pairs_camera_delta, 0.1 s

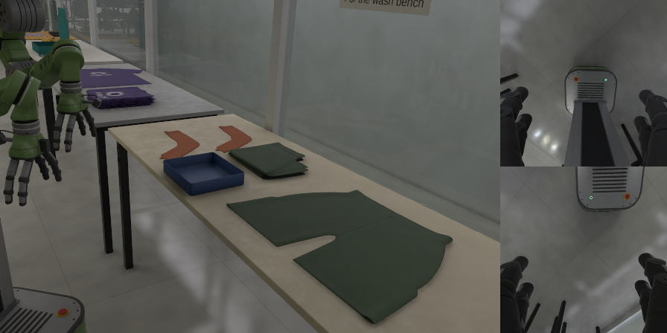R -552 53 1106, -6 92 38, 18 -36 92, 126, tips 18 -74 147, 18 74 147, -18 74 147, -18 -74 147. L -535 -83 1324, -6 92 38, -18 36 -92, 126, tips 18 74 147, 18 -74 147, -18 -74 147, -18 74 147. Base. Camera 1459, 6 -92 -38

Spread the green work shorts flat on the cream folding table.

R: position x=+0 y=+0 z=+0 rotation rx=-0.1 ry=+0.0 rz=+0.0 | L: position x=+0 y=+0 z=+0 rotation rx=-0.1 ry=+0.0 rz=+0.0 | base forward=+0 left=+0 turn_left=-1.6
